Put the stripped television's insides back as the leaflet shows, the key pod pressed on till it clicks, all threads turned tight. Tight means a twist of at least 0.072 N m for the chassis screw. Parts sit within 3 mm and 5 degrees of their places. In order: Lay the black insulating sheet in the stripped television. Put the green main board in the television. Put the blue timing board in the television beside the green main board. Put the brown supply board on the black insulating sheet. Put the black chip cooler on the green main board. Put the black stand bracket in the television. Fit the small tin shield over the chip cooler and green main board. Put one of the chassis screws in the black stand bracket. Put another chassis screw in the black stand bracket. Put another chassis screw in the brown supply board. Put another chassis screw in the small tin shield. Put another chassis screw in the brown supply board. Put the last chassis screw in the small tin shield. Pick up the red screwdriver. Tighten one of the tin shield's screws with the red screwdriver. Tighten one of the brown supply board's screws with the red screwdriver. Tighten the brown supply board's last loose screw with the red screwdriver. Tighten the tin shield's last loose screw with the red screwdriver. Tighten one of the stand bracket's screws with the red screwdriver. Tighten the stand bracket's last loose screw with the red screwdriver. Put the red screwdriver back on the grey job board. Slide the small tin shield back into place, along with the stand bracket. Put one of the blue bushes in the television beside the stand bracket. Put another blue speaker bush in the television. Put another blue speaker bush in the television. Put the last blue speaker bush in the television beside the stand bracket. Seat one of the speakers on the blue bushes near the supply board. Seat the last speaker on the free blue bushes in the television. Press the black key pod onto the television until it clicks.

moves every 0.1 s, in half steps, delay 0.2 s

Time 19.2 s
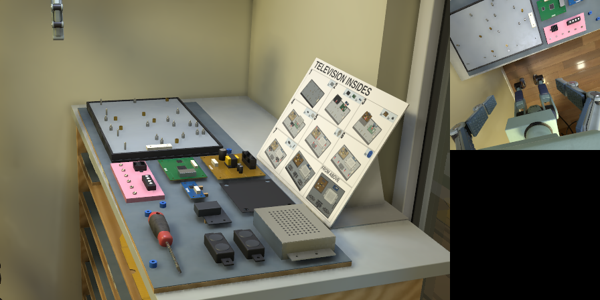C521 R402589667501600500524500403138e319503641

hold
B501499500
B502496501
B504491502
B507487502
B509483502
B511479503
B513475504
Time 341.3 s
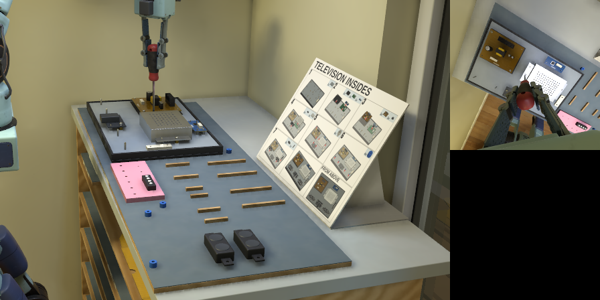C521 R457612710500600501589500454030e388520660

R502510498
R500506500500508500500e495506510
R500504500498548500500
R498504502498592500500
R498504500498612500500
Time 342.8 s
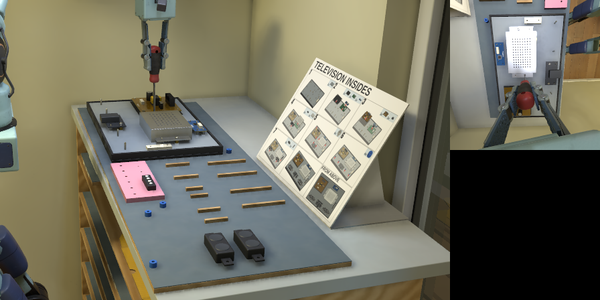C521 R457614710500600500412500453030e378531676

hold
R500504502498524500500
R500504502498546500500e491516519
R498504502500534500500
R498504500500514500500
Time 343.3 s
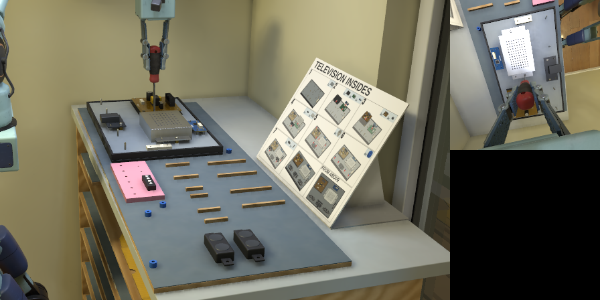C521 R457614710500600500404500473030e377532677

R500504500500504500500
hold
R500500500500500500500
R498490500500496500500
R496478500500484500500
R488474501500448500500
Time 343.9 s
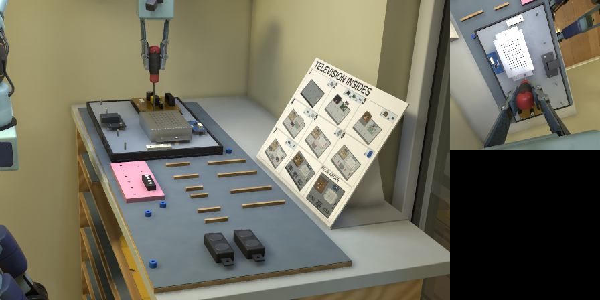C521 R457614710500600500403500475030e376532677

R482484501500410502500e500472472
R480492501500396502500e502472470
R480494501500392502500e504470466
R478494500500392500500e503472464
R480496499500392500500e504474466
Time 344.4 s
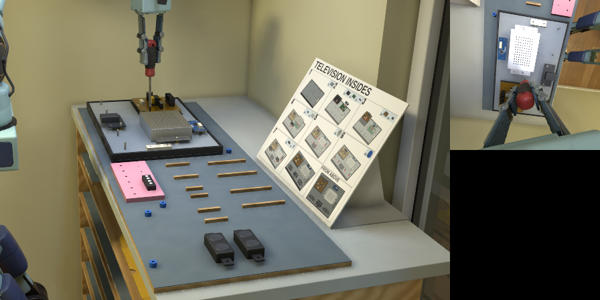C521 R453609711500600500450500413030e376525670

R478496500500392502500e506476468
R480498501500392502500e508476467
R478498502500392502500e508480469
R478498502500392500500e506480470
R480500499500392500500e506482470
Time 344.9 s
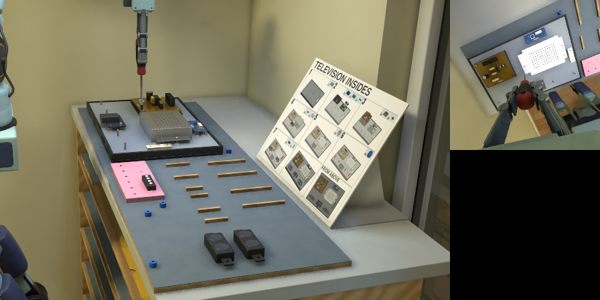C521 R448608711500600500539500408030e378518661

R480500499500392502500e506484472
R478500500500392502500e506486473
R478498502500394500500e504486474
R478498502502392500500e506488473
R478500500500392502500e506490475
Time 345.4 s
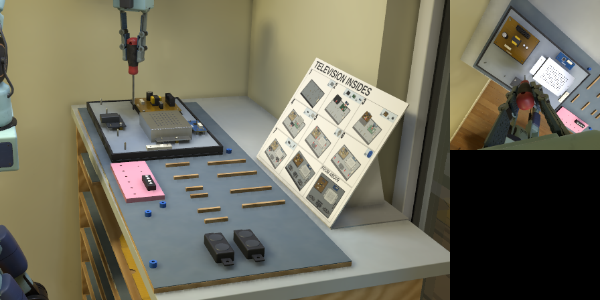C521 R442608711500600499599500486030e380514653

R480502499500392500500e507490479
R480502501500392500500e505490480
R480502501500392500500e505492482
R480502501502392502500e505494482
R478502500502392502500e505494482
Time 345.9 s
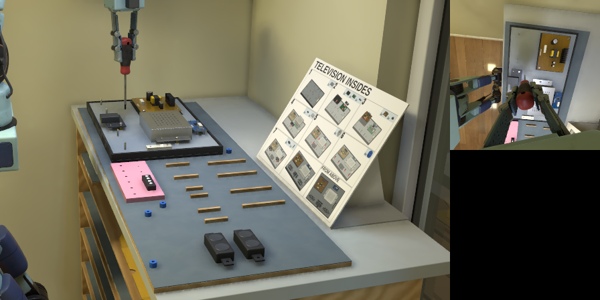C521 R435609711501600500554499584030e381511647

R478506500500400500500e503494486
R484510501500428500500
R490512501500462500500
R494508500500484500500
hold
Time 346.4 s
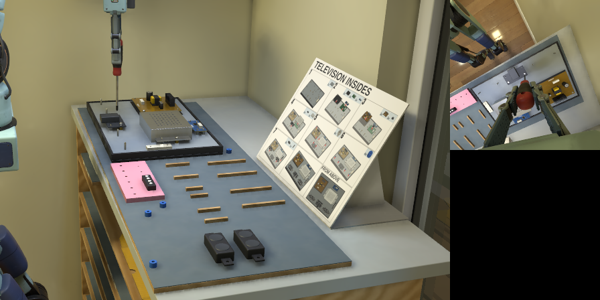C521 R431611711500600501483499599030e382510644

hold
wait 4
R502502500
R502502500500500502500
R500504500
R500506500
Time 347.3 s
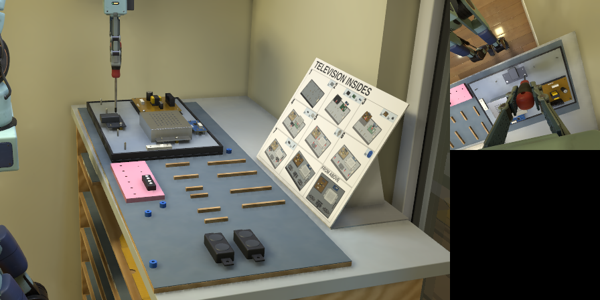C521 R431612711500600501479499598030e382510644

R500506500
R500506500500508500500
R500504500500548500500
R500504500500592500500
R500504500500614500500
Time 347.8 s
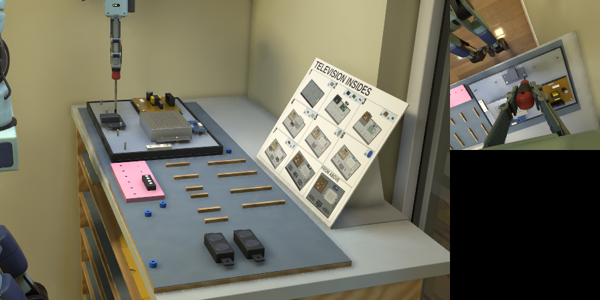C521 R431613711499600501486499599030e382510645

R500504500500618498500e481502511
R500504500500618500500
R500504500500616500500
R500504500500616500500
R500504500500618498500e479506514
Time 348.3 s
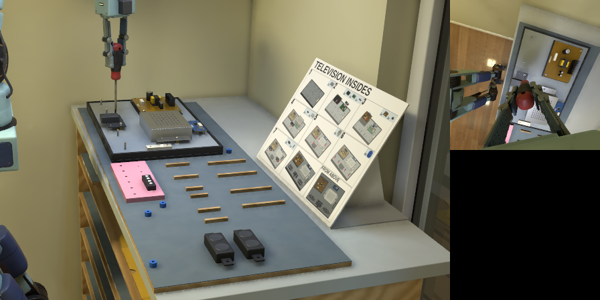C521 R431613711500600501580500560030e379511647

R500504500498618498500
R500504500498618498500
R500504500500616500500
R500504500500616498500e475506518
R500504500500618498500
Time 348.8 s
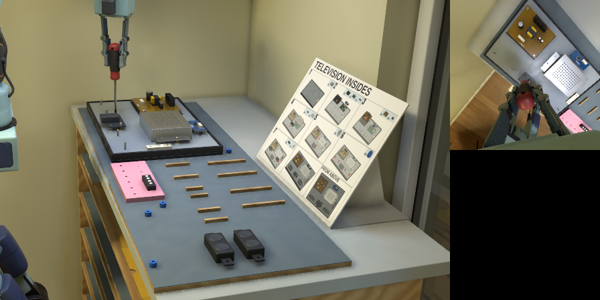C521 R430613711500600500590500456030e374512650

R500504500498616498500
R500504500500616498500e472514524
R500504500500616498500
R500504500498618498500
R500504500498618500500e468522532
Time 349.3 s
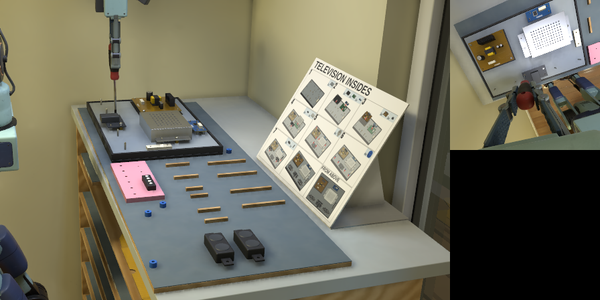C521 R430613711500600501502501400030e367515656

R500504500498616500500
R500504502498618498500
R500504502498618498500e463534539
R500504500498616498500
R500504500498616498500
